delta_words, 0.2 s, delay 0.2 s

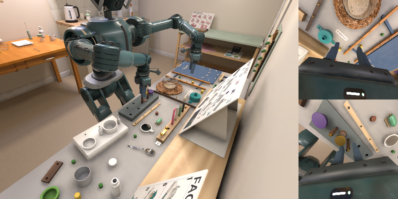R -19 506 756, -1 100 0, 42 0 -91, 26. L 307 442 970, 0 100 -1, 8 1 100, 54. Base. Camera 605, 2 59 81, 100 -4 0

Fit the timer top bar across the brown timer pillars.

R left 24 up 43 near 31 cw 9 open 26 L right 0 B500500500
